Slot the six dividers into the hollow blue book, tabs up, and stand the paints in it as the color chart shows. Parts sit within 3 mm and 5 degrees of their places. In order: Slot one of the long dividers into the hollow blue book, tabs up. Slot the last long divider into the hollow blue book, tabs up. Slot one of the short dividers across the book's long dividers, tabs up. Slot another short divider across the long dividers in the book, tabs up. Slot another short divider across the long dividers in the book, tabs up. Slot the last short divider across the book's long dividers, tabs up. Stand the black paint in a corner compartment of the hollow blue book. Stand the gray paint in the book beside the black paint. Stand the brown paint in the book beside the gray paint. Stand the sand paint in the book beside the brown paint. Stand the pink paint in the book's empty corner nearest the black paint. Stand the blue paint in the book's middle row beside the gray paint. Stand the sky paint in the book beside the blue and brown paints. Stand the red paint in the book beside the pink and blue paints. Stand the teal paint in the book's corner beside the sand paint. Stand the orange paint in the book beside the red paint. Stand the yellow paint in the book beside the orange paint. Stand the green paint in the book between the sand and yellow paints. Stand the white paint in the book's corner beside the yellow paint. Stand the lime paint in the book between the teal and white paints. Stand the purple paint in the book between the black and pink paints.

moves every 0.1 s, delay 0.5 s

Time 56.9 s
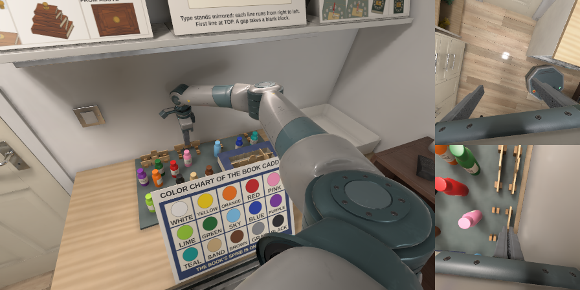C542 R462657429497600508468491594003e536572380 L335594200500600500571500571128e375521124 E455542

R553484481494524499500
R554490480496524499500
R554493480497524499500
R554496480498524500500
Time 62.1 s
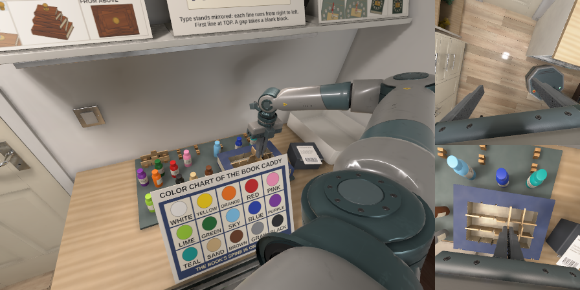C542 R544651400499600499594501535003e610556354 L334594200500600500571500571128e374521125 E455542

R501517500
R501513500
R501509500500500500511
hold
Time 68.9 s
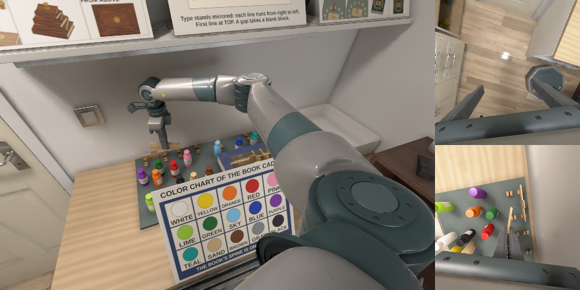C542 R446643404499600501501499600003e525567380 L335594200500600500571500571128e375521124 E455542

R568497493499523500500
R568497493499523500500
R568497493499524500500
R567496493499524500500
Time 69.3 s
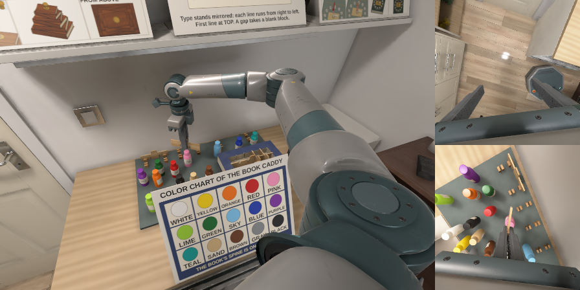C542 R468640402500600501529499596003e548564381 L335594200500600500571500571128e375521124 E455542

R566497493499524499500
R566498493499523499500
R566502493499523499500
R565508494500523500500
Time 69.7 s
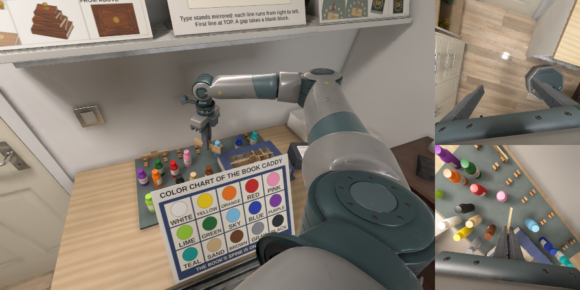C542 R491640400499600501554500584003e570563376 L335594200500600500571500571128e375521124 E455542

R558522494500523500500
R548533495500522500500
R531537496500518500500
R517533498500513500500
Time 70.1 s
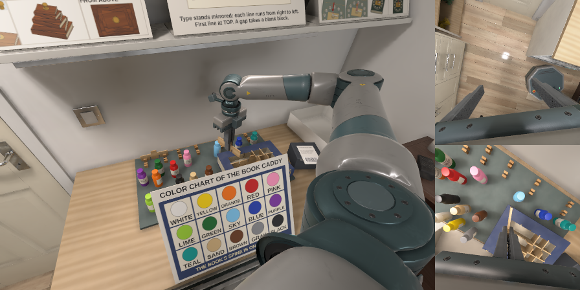C542 R513639398500600500576500565003e590560368 L335594200500600500571500571128e374521124 E455542

R506521499
R502510499
hold
hold
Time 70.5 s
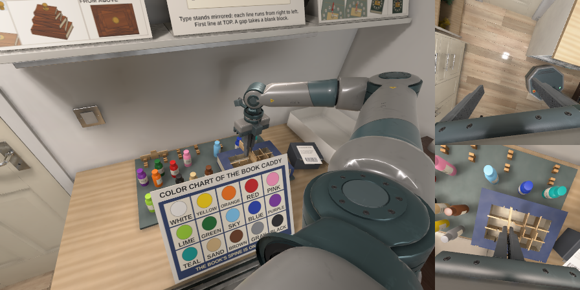C542 R532647396500600500590500543003e604558359 L334594200500600500571500571128e374521125 E455542

hold
R500500498498500499500
R499501498496500498500
R499502498496500498500
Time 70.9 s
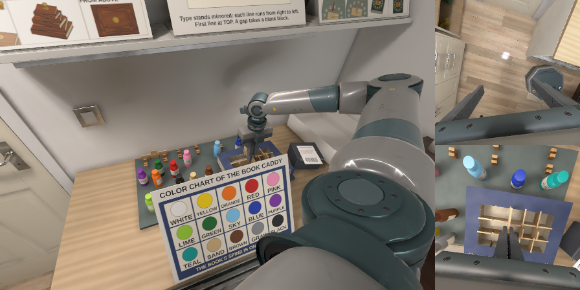C542 R535654396500600500594500535003e605559357 L335594200500600500571500571128e374521125 E455542

R501502499
R502502500499502500500
R503501500500502500500
R501501501
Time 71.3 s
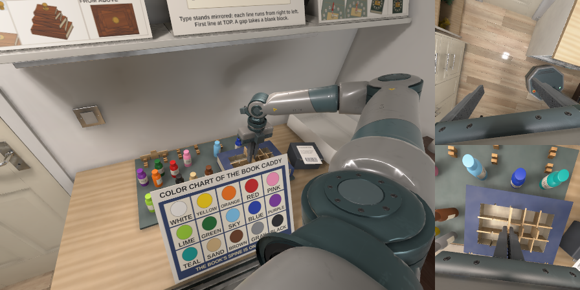C542 R535654396500600499594500535003e605559358 L335594200500600500571500571128e374521125 E455542

R499502502501501500500
hold
R499502501
R501501500502498501500
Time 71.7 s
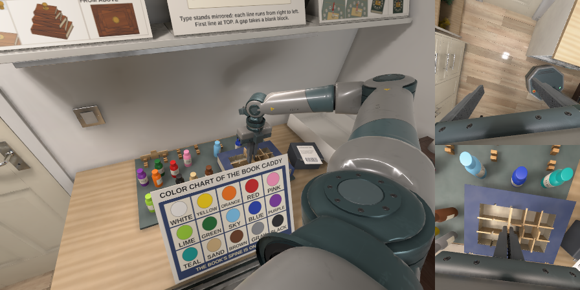C542 R535655396502600496594500534003e604559359 L335594200500600500571500571128e374521125 E455542

R502502500502497501500
R501502500503498501500
R501502499503500501500
hold
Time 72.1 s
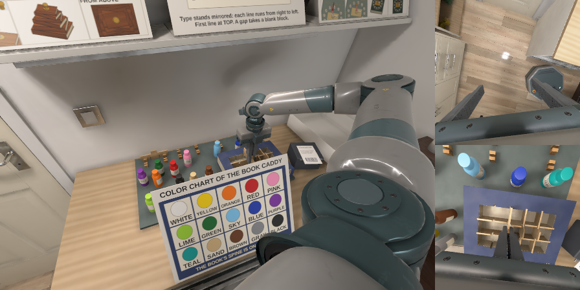C542 R534656396502600496594500533003e603560359 L335594200500600500571500571128e374521125 E455542

hold
hold
hold
hold
